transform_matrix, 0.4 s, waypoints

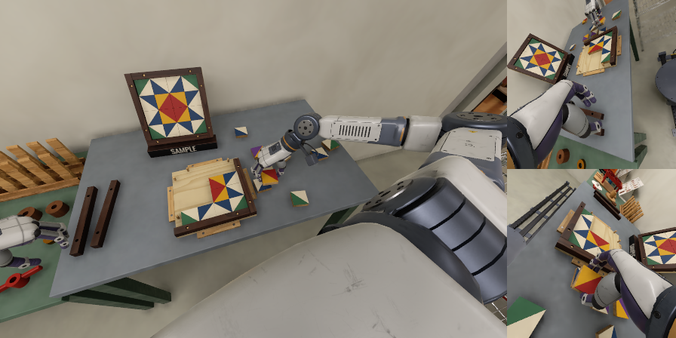R 412 -316 871, 0 0 -100, 44 90 0, 49, tips 15 15 124, 24 79 125, 7 79 125, -10 41 57, -22 41 52. L 479 270 962, 0 1 -100, -26 97 1, 38, tips 15 -20 125, 24 -74 125, 6 -73 125, -10 -40 66, -21 -39 59. Base. Head -35 52. Camera 111 -43 1433, 50 -35 -79, -57 -82 0
right matrix: -0.898 0.439 -0.004 0.412 0.439 0.898 -0.001 -0.316 0.003 -0.003 -1.000 0.871; gripper: 0.049; thumb: 0.015 0.015 0.124; index: 0.024 0.079 0.125; middle: 0.007 0.079 0.125; ring: -0.010 0.041 0.057; little: -0.022 0.041 0.052
left matrix: -0.967 -0.256 -0.001 0.479 -0.256 0.967 0.008 0.270 -0.001 0.008 -1.000 0.962; gripper: 0.038; thumb: 0.015 -0.020 0.125; index: 0.024 -0.074 0.125; middle: 0.006 -0.073 0.125; ring: -0.010 -0.040 0.066; little: -0.021 -0.039 0.059
base: 0.000 0.000 0.000
head: -0.603 0.915

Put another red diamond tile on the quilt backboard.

right matrix: -0.903 0.430 0.001 0.447 0.430 0.903 -0.001 -0.217 -0.002 -0.001 -1.000 0.871; gripper: 0.036; thumb: 0.015 0.028 0.122; index: 0.023 0.072 0.125; middle: 0.006 0.072 0.123; ring: -0.010 0.042 0.056; little: -0.022 0.042 0.051
left matrix: -0.967 -0.256 -0.001 0.480 -0.256 0.967 0.007 0.270 -0.001 0.007 -1.000 0.961; little: -0.021 -0.039 0.060
head: -0.601 0.916
